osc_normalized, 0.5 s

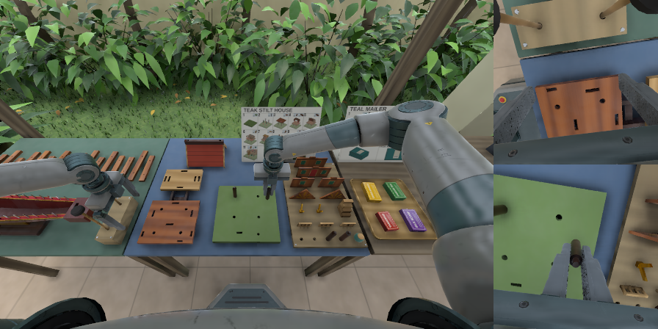R 536 -92 882, 0 -1 -100, 0 -100 1, 16. L 445 462 899, 0 0 -100, 100 0 0, 128. Base. Head 0 50. Camera 133 2 1549, 64 0 -77, 0 -100 0

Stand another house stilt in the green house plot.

[0.136, 0.154, -0.145, 0.006, 0.002, 0.003, 1.00, 0.000, 0.000, 0.000, 0.000, 0.000, 0.000, -1.00, 0.000, 0.000, 0.000, 0.000, 0.000]
